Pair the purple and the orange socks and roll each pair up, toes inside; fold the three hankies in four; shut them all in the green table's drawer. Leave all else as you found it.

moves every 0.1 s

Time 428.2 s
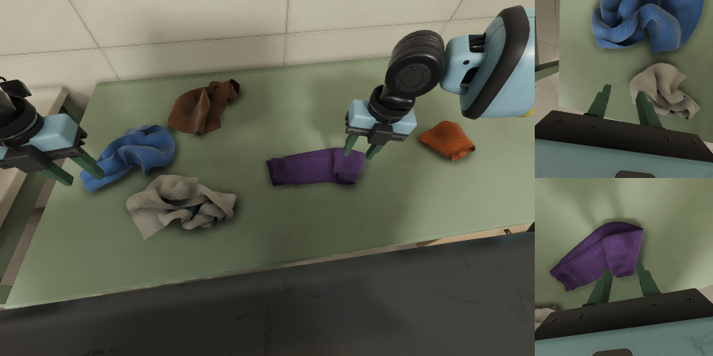C558 R544602330492600502598508483043e613530290 L404589306500600500597500525045e356543247 E492558

R503502498502502515500
R503502499503502515500
R502503499503502514500
R501503499502502514503
R500504498502502515500
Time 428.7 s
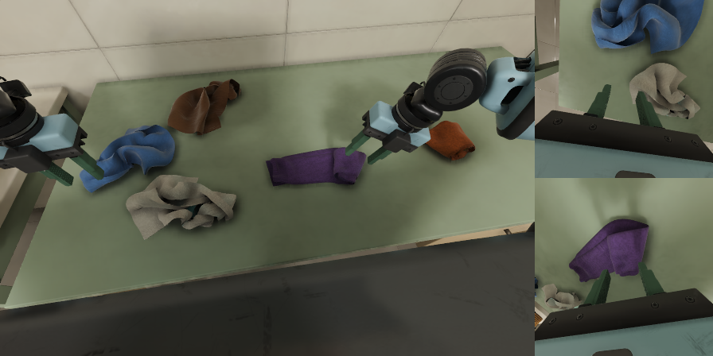C558 R546603329466594507592535480050e624536279 L404589306500600500597500525045e356543247 E492558

R500505498502502514500
R501504499502501509500
hold
R500499500500500500500
hold
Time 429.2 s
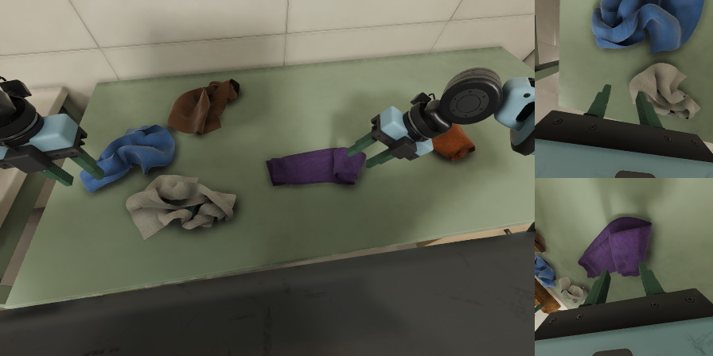C558 R546604329454588511586547479050e627539273 L404589306500600500597500525045e356543247 E492558

R500500500
R501502501500501500500
R504507503500507498500
R508513505499513496503
R509515506499516496500e499497502
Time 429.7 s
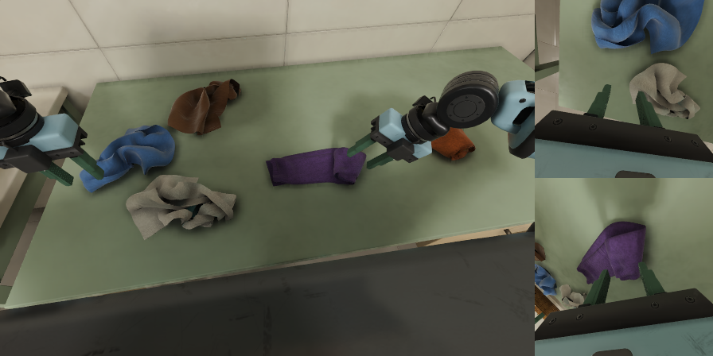C558 R548607330458590514585544471053e627539274 L404589306500600500597500525045e356543247 E492558

R507515506499516496500e497499504
R503513504499510497500e497501505
R500514502
R497514502
R496510502
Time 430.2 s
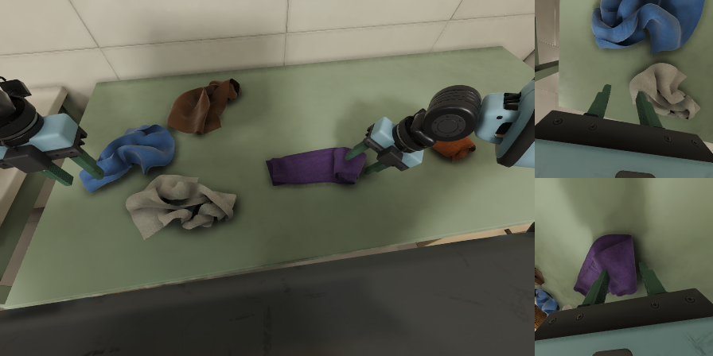C558 R549614332464591518581540457053e626539276 L404589306500600500597500524045e356543247 E492558

R497507500
hold
hold
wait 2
R500501500
hold
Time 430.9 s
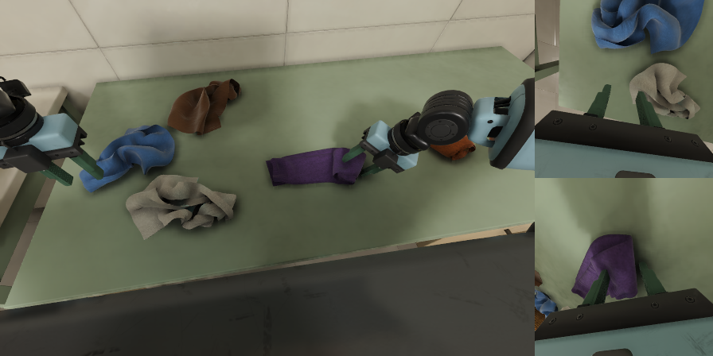C558 R548616332464591518581540457053e625540277 L404589306500600500597500525045e356543247 E492558

R500501501
R499501501500500500491
hold
hold
hold
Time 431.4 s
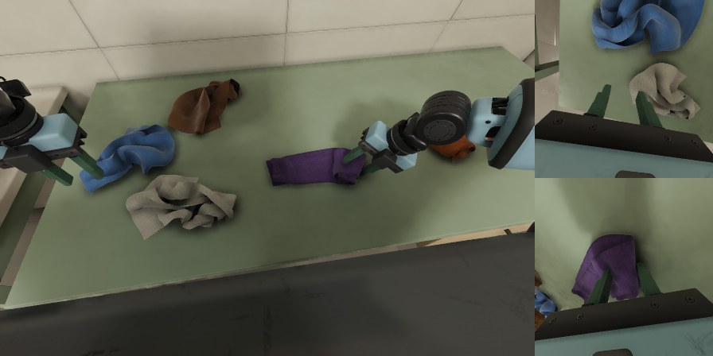C558 R548617332464591518581540458044e625540278 L404589306500600500597500525045e356543247 E492558

R500501500500500500492
R500502500
R499503501500500500492
R498503501
R498503501500500500492
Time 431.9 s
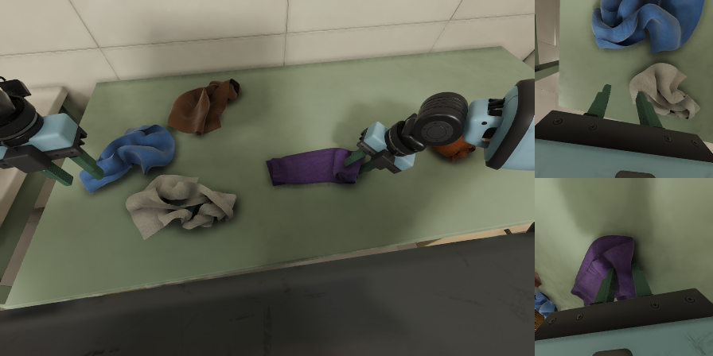C558 R547618332464591519581541458022e624540278 L404589306500600500597500525045e356543247 E492558

R499504501
R499503500500500500492
R499502500
R499503500500500500493
R499503500500500500493
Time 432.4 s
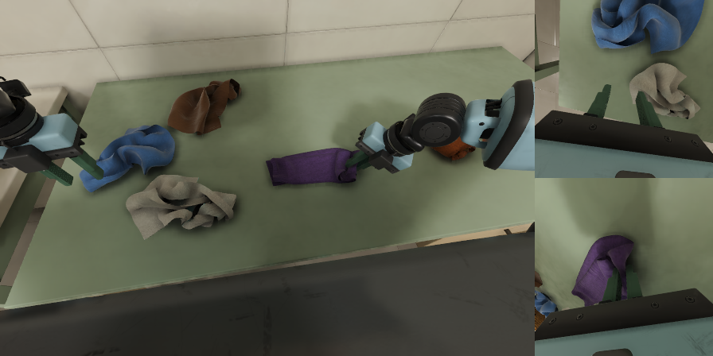C558 R547618333464591519581541458010e624541279 L404589306500600500597500525045e356543247 E492558

R500504499499500499495
R500503499499500499495
R500502499500500500495
hold
R501503499
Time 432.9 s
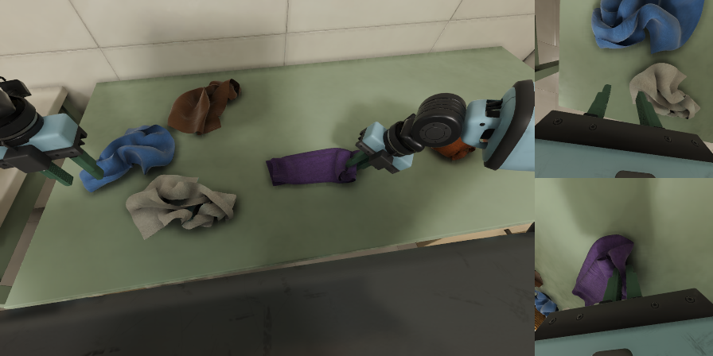C558 R547618333463591520581542458009e624541279 L404589306500600500597500525045e356543247 E492558

hold
hold
R500500500
R501499500497499495500
R501498499495498490500
R500496499494498487500
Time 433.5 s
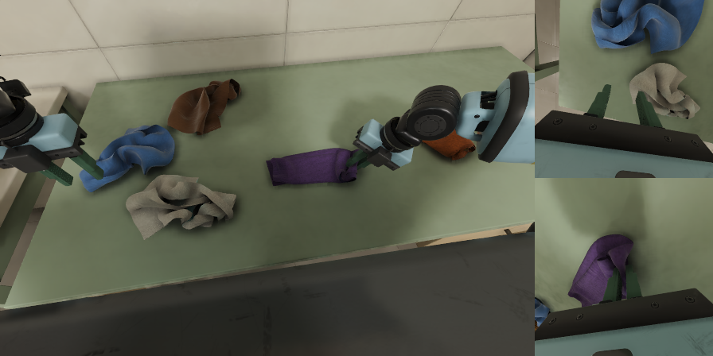C558 R547617333469594516584535458009e622540281 L404589306500600500597500525045e356543247 E492558

R500495500494498488500
R499494500494497488500
R498493500494497488500
R497493500495498488500
R497493501495497488500
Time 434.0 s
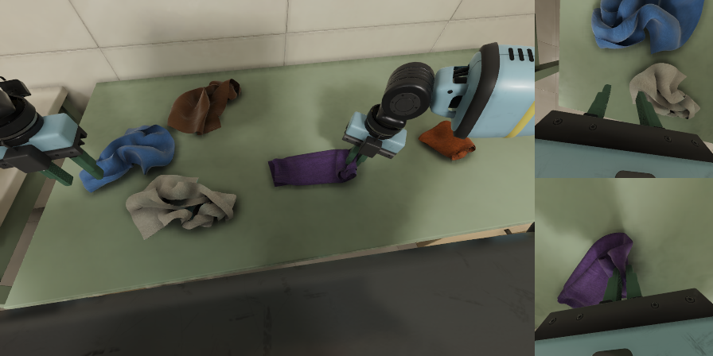C558 R546614333492600504591509459009e613536291 L404589306500600500597500525045e356543247 E492558

R497493501495496488500
R496492502495494487500e475488519
R494492502496493486500
R492491502496493486500
R491492501496493487500
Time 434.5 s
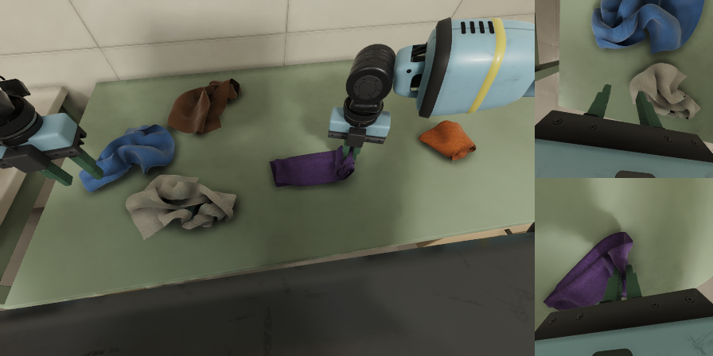C558 R543610333513599496594486469009e600530300 L404589306500600500597500525045e356543247 E492558

R491492502496493487500
R491494501496493486500
R491496501496493487500
R491498501497492488500
R491499502498492489500
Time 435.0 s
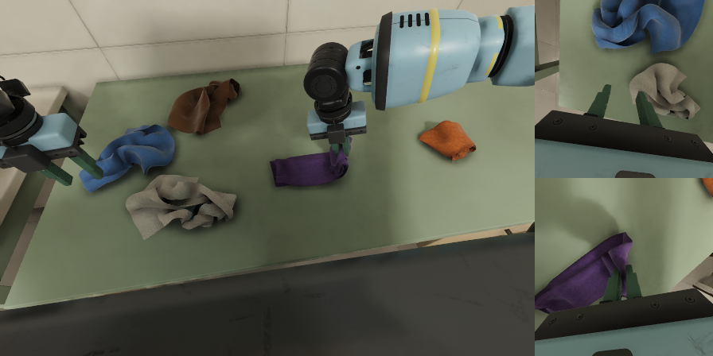C558 R538607334536593493591463483009e584528308 L404589306500600500597500525045e356543247 E492558

R491500501499492489500
R490501501499491490500
R490502501499491490500
R490503500499492490500e472499505
R490504500499492490500
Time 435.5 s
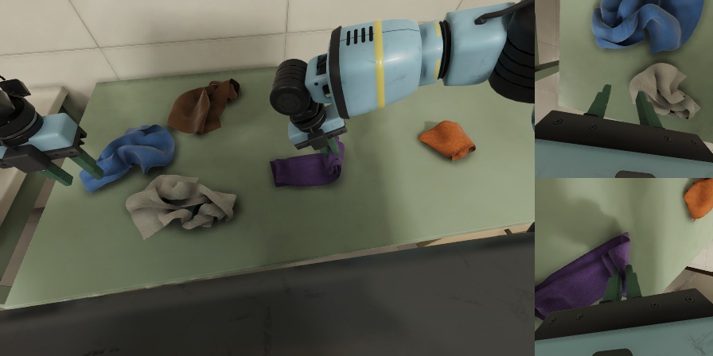C558 R533608335554584498584446498009e569529311 L404589306500600500597500525045e356543247 E492558

R490504501500492490500
R490507501500491489500
R489510500501490489500
R489515500501490489500
R490517500501491490500
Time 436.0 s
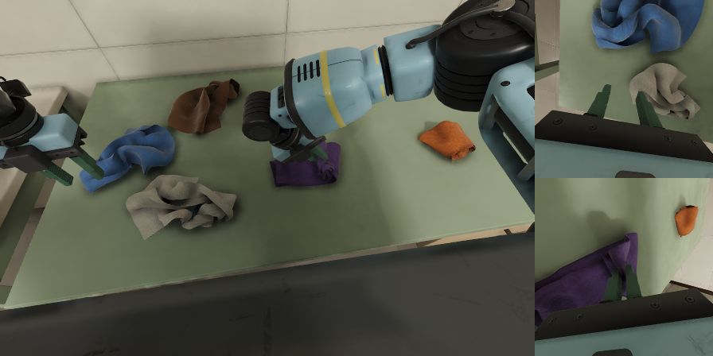C558 R527614335569571510571430511009e554533313 L404589306500600500597500525045e356543247 E492558

R493511500501494494500
R497504500
hold
hold
hold
hold
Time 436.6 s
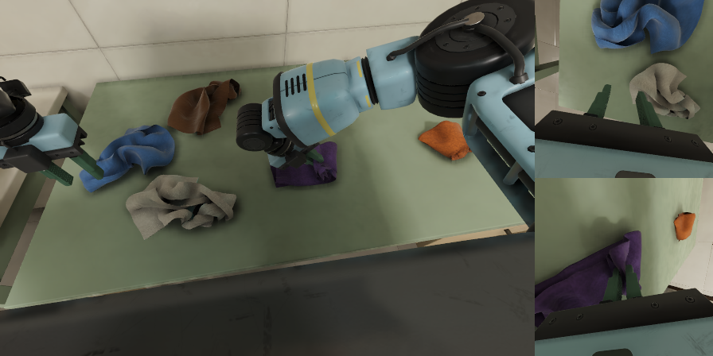C558 R526616335571569513568428513009e550535313 L404589306500600500597500525045e356543247 E492558

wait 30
R497498499
R493496499500499500500
R492497499500498500500
R493499499
R495501499499498500500
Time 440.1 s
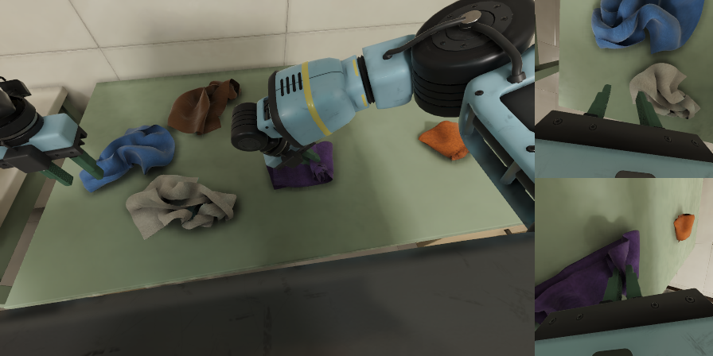C558 R523614334571569514568428514009e548535313 L404589306500600500597500525045e356543247 E492558

R497502499
R499502499
hold
hold
hold
R502500500500500500510
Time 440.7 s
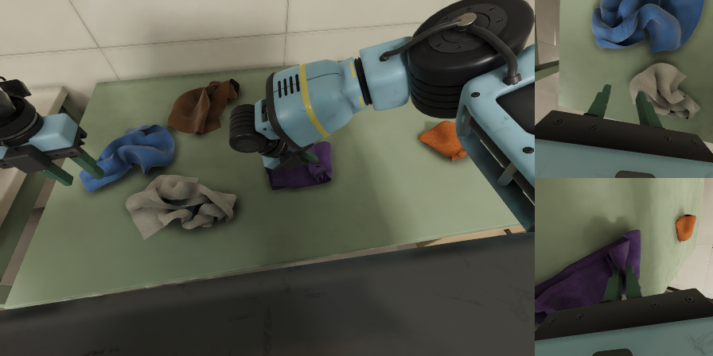C558 R522615334570570514568428515009e547535313 L404589306500600500597500525045e356543247 E492558

R503499501500500500515
R503497501
R501495501
R495492499
R490488498e491492499
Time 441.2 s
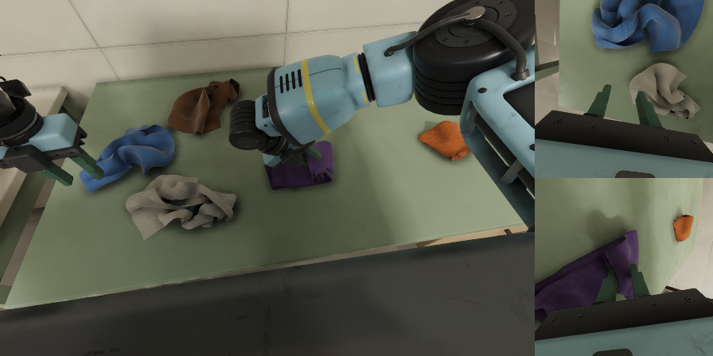C558 R522613334570570514568428515024e548534313 L404589306500600500597500525045e356543247 E492558

R487485497
R488484497500500501503
R493486498499501507500
R500489499498502513504
R506490501497502516500
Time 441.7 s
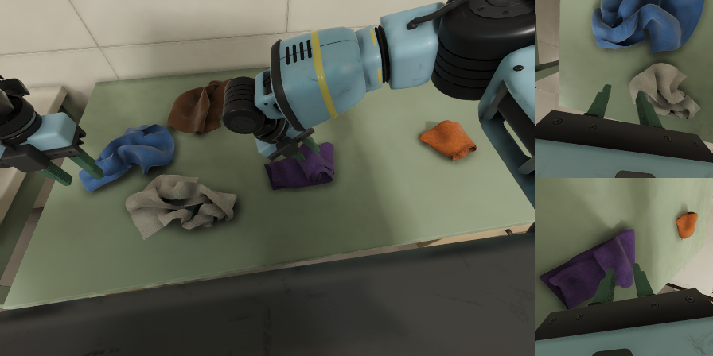C558 R518604333561578512577438515031e551528312 L404589306500600500597500525045e356543247 E492558

R509490501497502516503
R510490501497502517500
R511491502497502517503e543490494
R513493502497502516500
R513494502497502516503
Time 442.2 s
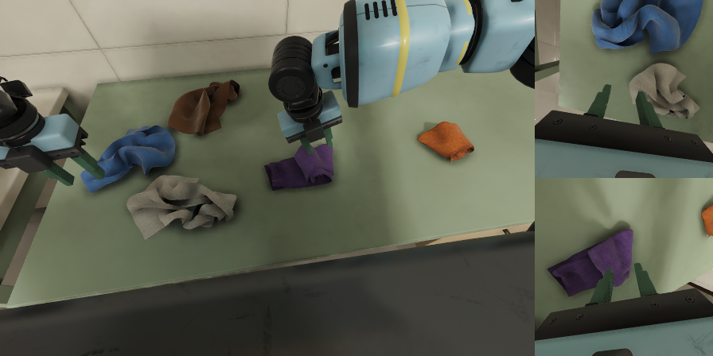C558 R524601334535594506592465514040e572525310 L404590307500600500597500524045e356543247 E492558

R511497501497502517500
R509497501497502517503
R508499501498502516500
R506501501498502515500
R505501501498502514500
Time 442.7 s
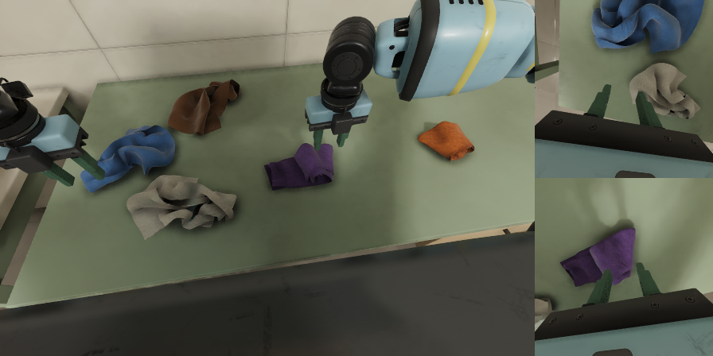C558 R528600335506600501599494511043e592528304 L404590307500600500597500525045e356543247 E492558

R505501501499501514505
R505501501499501515500
R505501500498502515500
R505502500498502515500
R504502501499502515505
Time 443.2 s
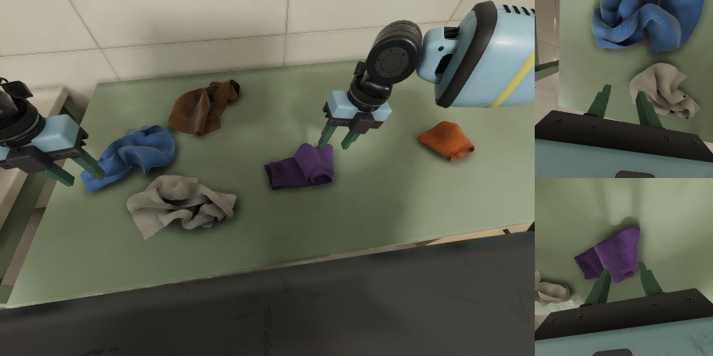C558 R531600335478598499597522508053e606534297 L404590307500600500597500525045e356543247 E492558

R503502500499502515500
R503502500498502515500e517508486
R503504500498501515500
R502504500498501514500
R501502500499501509500
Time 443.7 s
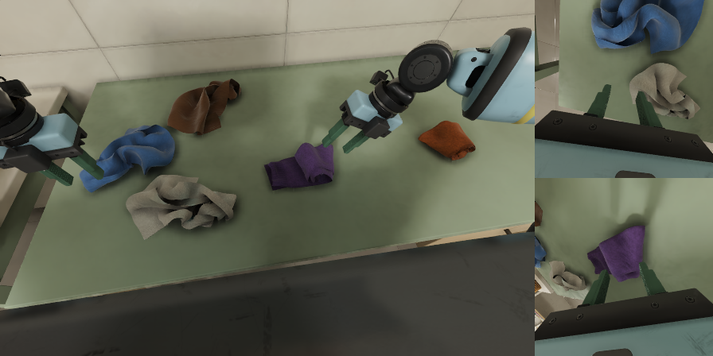C558 R533601335454589498589546504053e616539289 L404589306500600500597500525045e356543247 E492558

R500501500500501503503
R500500500500500500500
R500500500
hold
hold
R501510503500503498505
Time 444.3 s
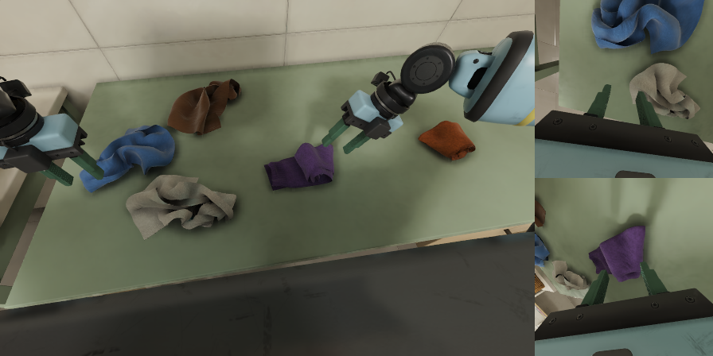C558 R533601335453588498588547504056e616539288 L404589306500600500597500525045e356543247 E492558

R502518507500506496510
R502521507500507495500
R501519506500507496500
R500517504
R499515502501502499500
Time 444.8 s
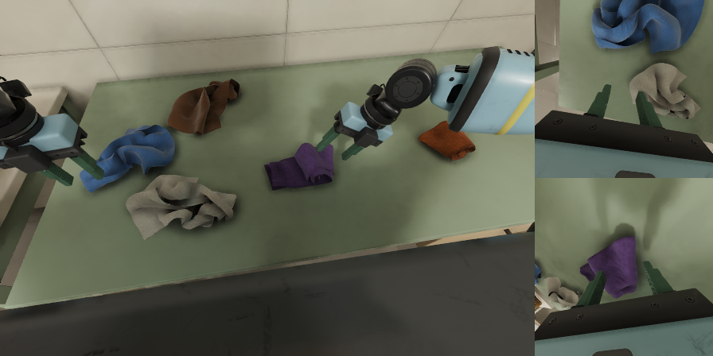C558 R533611338459591502591541494066e614542290 L404589306500600500597500525045e356543247 E492558

R497513500
R495511499500500500500
R497506500e496499504
R499502500
hold
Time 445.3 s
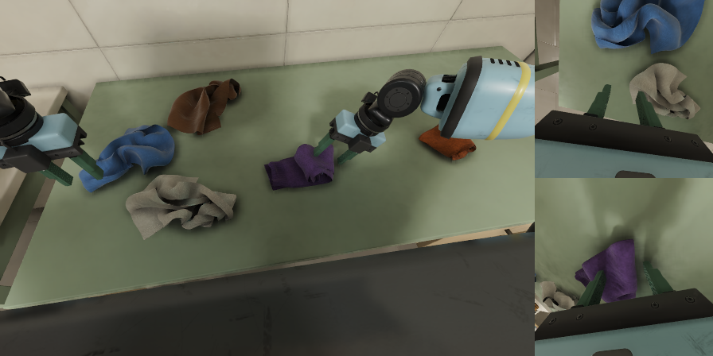C558 R532615338459591503591541494066e612542291 L404589306500600500597500525045e356543247 E492558

hold
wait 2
R500501500
hold
R499502500500500500490
hold
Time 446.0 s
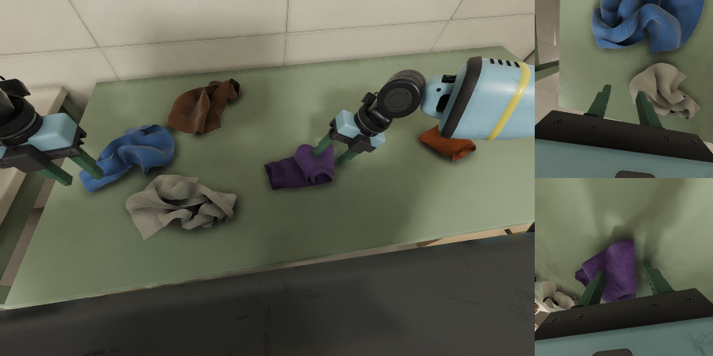C558 R532616338459591503591541494065e612543292 L404589306500600500597500525045e356543247 E492558

hold
R500501500
R500501500500500500489
R499502500
R498502500500500500490
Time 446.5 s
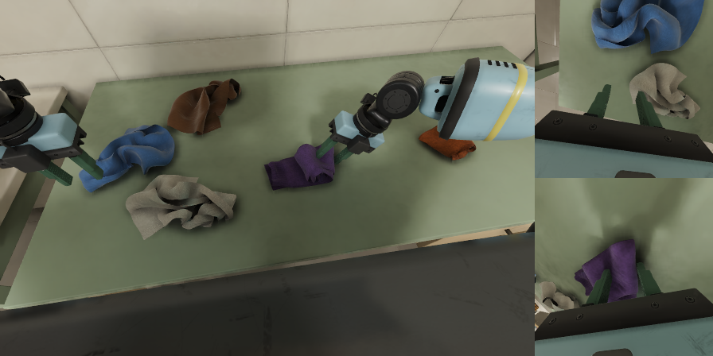C558 R532616338459591503591541494045e612543292 L404589306500600500597500525045e356543247 E492558

R498503500
R498503500500500500490
R497504500
R497504501500500500490
R497504501500500500490
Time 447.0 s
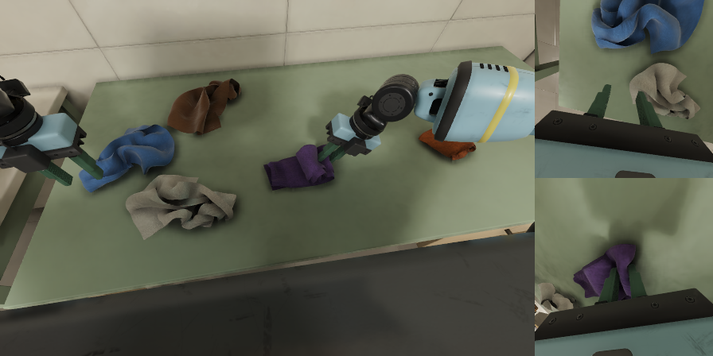C558 R530618338459591503591541494018e611544293 L404589306500600500597500525045e356543247 E492558

R497504500500500500492
R498503500500500500492
R499503500500500500494
R499502500
hold
R500501499
hold
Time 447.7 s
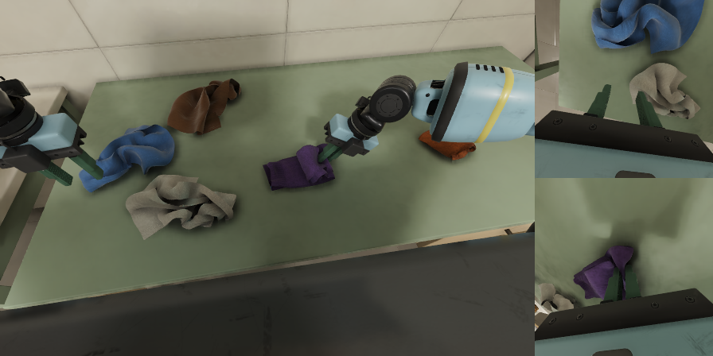C558 R529618338459591503591541494007e610544293 L404589306500600500597500525045e356543247 E492558

hold
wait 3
R500500500500500499500
R500498500500499494500
R500496500500498489500
R499494500500498487500
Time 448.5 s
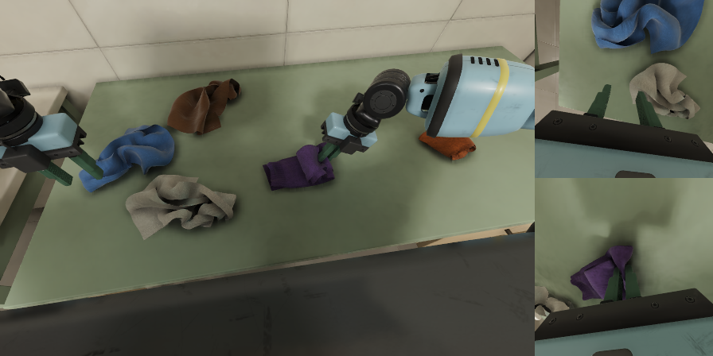C558 R529617338468595502595532496007e608542295 L404589306500600500597500525045e356543247 E492558

R499492500499498487500
R498492499499498487500
R498492499500499487500
R498492499500499488500
R497491499500498488500
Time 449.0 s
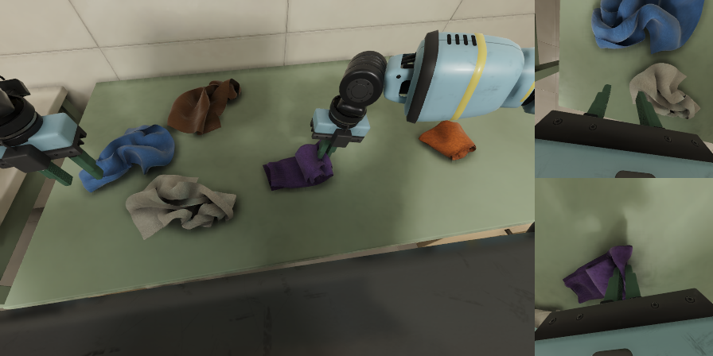C558 R528613338489599500599511498007e599537301 L404589306500600500597500525045e356543247 E492558

R496491498500497487500e477486512
R495490498500496486500
R494489498501496486500
R493489498501496486500
R493490497501496486500
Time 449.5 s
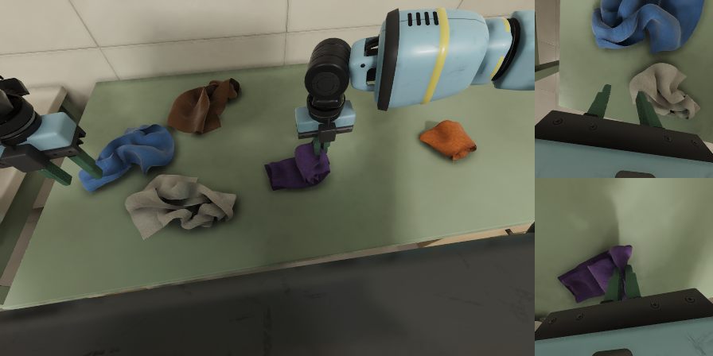C558 R525608337513599501599487505007e586530307 L404589306500600500597500525045e356543247 E492558

R492490497501496486500
R491492497501496487500
R490495496501496487500
R489498496501496486500
R487500496502495486500
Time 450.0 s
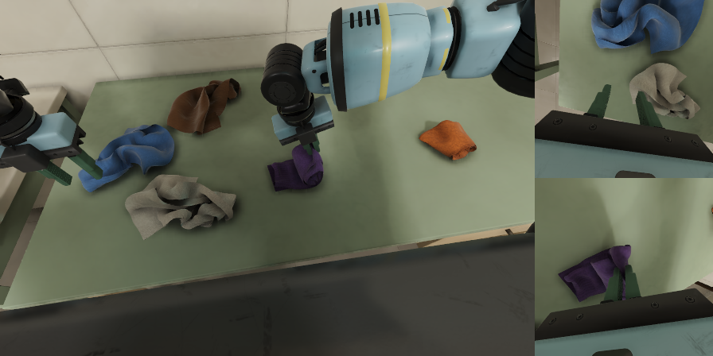C558 R520604335540592505591460512007e569527311 L404589306500600500597500525045e356543247 E492558

R486501495502495487500e464497503
R486502495502495487500
R487503495503494487500
R487505495503494487500
R488505496502496490500
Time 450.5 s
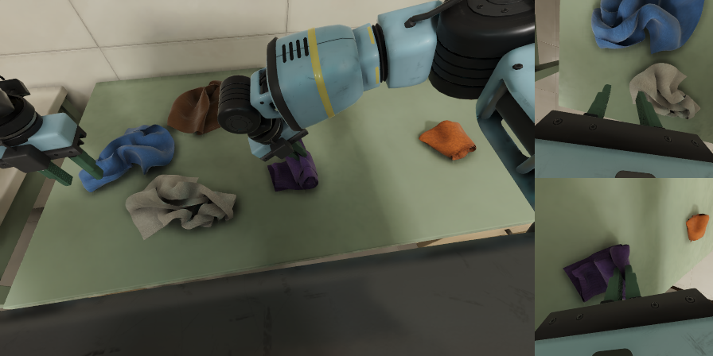C558 R513606332558581514578441518007e550528312 L404589306500600500597500525045e356543247 E492558

R489508496502497492500
R490510497502497493500
R490512497502496493500
R491514497502497494500
R492515497502497494500
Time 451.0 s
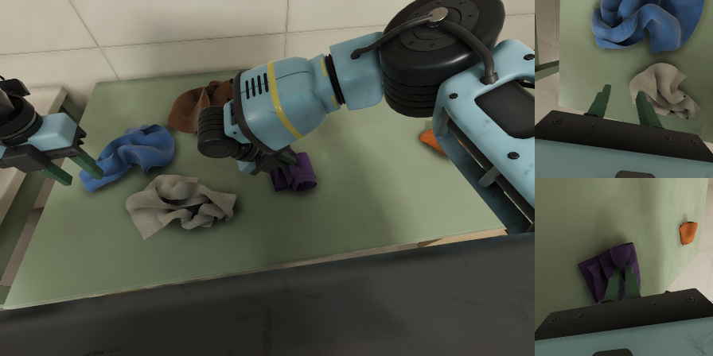C558 R507612330568571521568429520007e537533311 L404589306500600500597500525045e356543247 E492558

R495510498
hold
hold
hold
hold
R497496499499500501500
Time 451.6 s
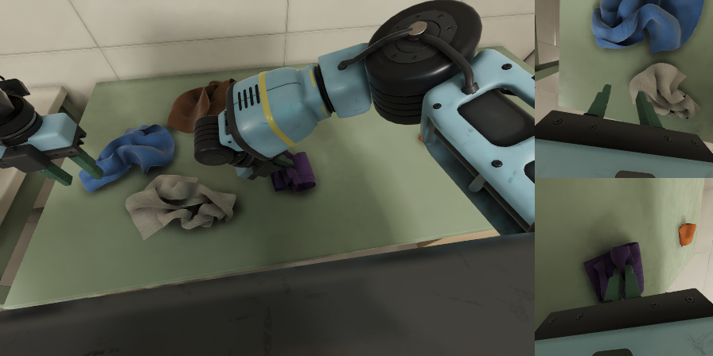C558 R506614330569569522566428521007e534536310 L404589306500600500597500525045e356543247 E492558

R493492497499500503500
R491491497499500504500
R491494497498500503500e499494499
R491497498499500502500e495495498
R489500497499500502500
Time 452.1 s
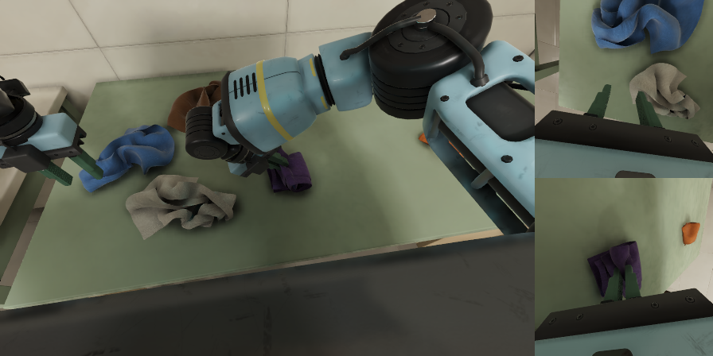C558 R503611329565573520569432522007e533533310 L404589306500600500597500525045e356543247 E492558

R488501497499500502500
R489501497
R490501497500500501500
R490502497500500502500
R492502498
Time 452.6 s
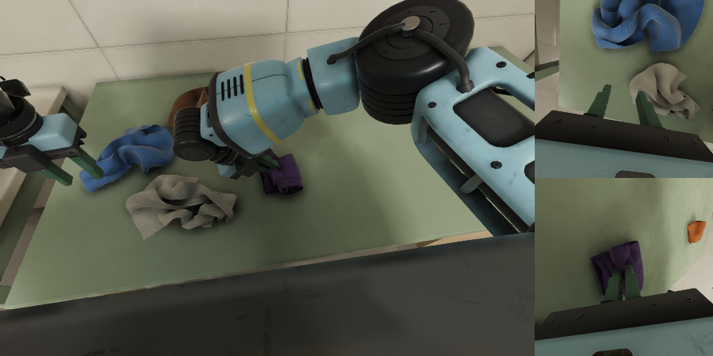C558 R496611327563575519572434523007e530535309 L404589306500600500597500525045e356543247 E492558

R493503499
R494506499
R495507498
hold
R499501500
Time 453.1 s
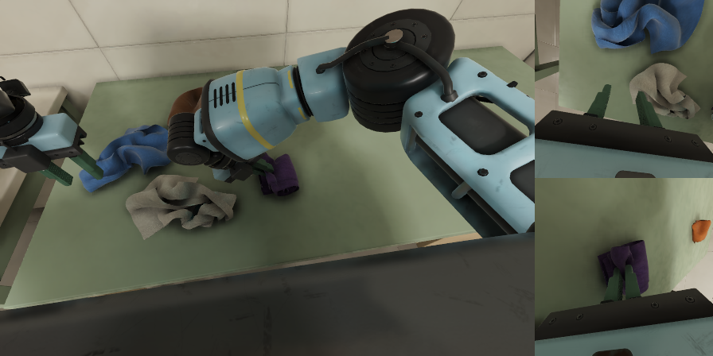C558 R494614326563576520572434523007e527537308 L404589306500600500597500525045e356543247 E492558

hold
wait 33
R503500501500500500505
R505499501500500500517
R504497501
R500495500
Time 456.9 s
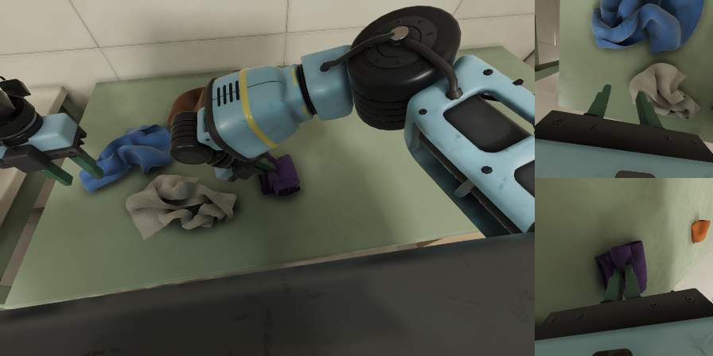C558 R495613327563576520572434523007e529536308 L404589306500600500597500525045e356543247 E492558

R494490498
R489485496
R486481496
R487480496499500500503
R492484498498500505500e504486500
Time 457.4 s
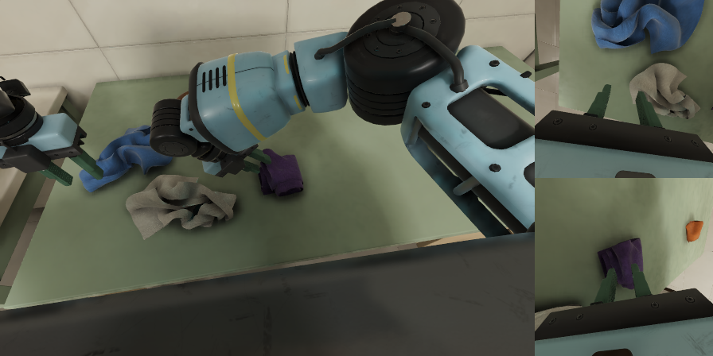C558 R490605325562576519572435523027e526533307 L404589306500600500597500525045e356543247 E492558

R499489500496500511504
R506491501496500514500
R510492502495499514503
R512492503495499514500
R514493504495500514503
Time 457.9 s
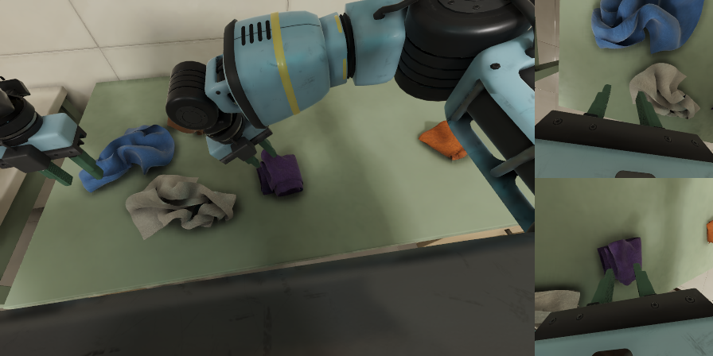C558 R492600326543589513585455528034e542527311 L404589306500600500597500525045e356543247 E492558

R515494504496500514500
R515496504496499513503
R513497503495499513500
R511499502495500514505
R509500502495500514500e533505498
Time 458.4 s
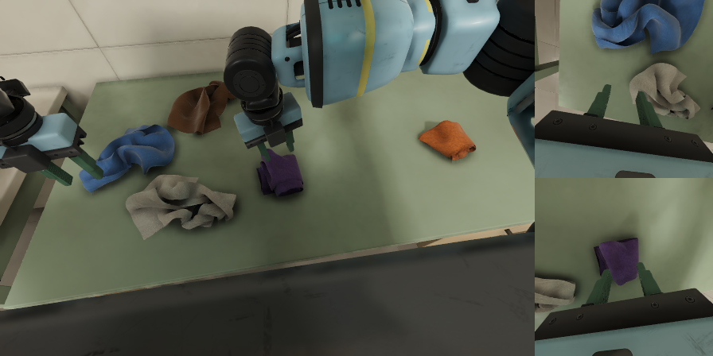C558 R499597328518598506593481531045e564527312 L404589306500600500597500525045e356543247 E492558

R508501502495499513505e533504496
R507500501495499514500
R506500501495500514505
R506502500495500514500
R506501500495500514505
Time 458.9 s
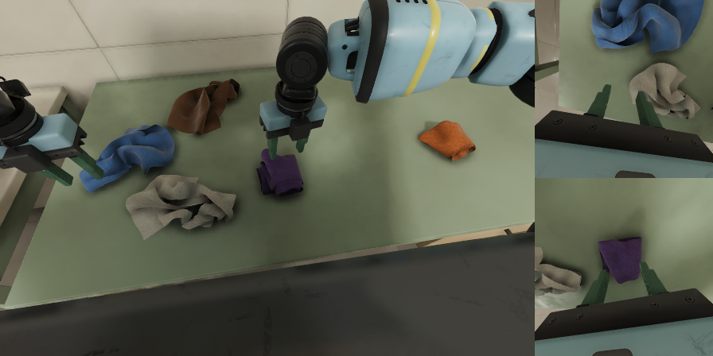C558 R503598328492600497594508532055e580532309 L404589306500600500597500525045e356543247 E492558

R506501500494499514500
R505501500495499514505
R505502500495500514500
R504502500495500514505
R504502499495499514500
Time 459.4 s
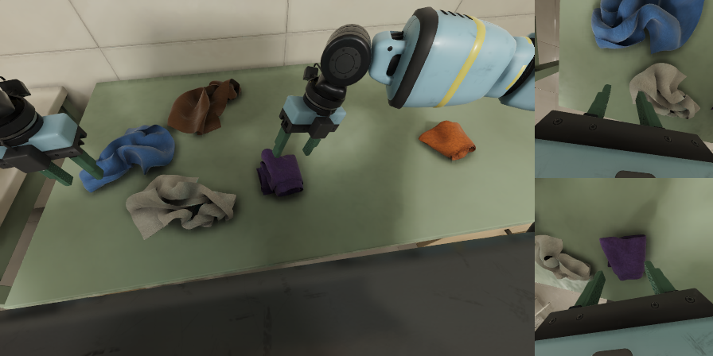C558 R506598328467594488589535530070e594540304 L404589306500600500597500525045e356543247 E492558

R503502499495499513500
R502502500497500508500
R501501500
hold
hold
